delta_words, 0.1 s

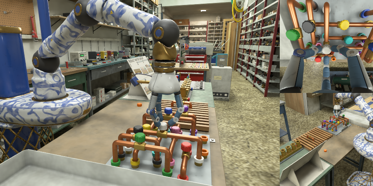R 68 225 552, 0 100 1, 74 0 67, 29, tips 0 -22 146, 20 12 146, -20 11 146. Base. Camera 338, 0 24 97, 100 1 0

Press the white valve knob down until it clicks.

R up 8 tipaway 0 close 7t500504500i497498500m503498500 B500500500
